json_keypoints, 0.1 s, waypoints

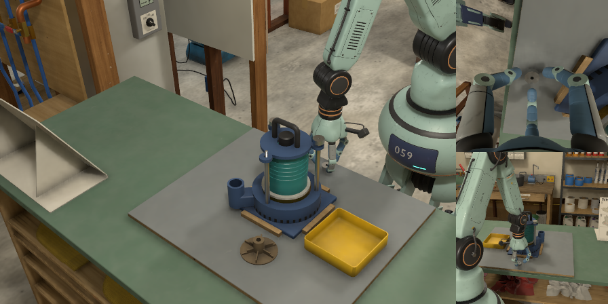R 310 -133 900, 0 0 -100, 97 -25 0, 42, tips 0 -29 147, 25 14 146, -25 15 146. Camera 1331 508 1802, -58 -57 -58, -67 74 -6
{"arm": {"points": [309.2, -132.8, 1020.2, 279.7, -125.2, 900.1, 339.4, -140.9, 900.3], "thumb": [0.0, -28.5, 146.5], "index": [25.2, 14.5, 146.5], "middle": [-25.0, 14.6, 146.3]}}

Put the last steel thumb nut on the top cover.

{"arm": {"points": [309.6, -132.9, 1014.6, 280.0, -125.3, 894.5, 340.1, -141.1, 894.8], "thumb": [0.0, -28.8, 146.6], "index": [25.5, 14.7, 146.5], "middle": [-25.3, 14.9, 146.4]}}
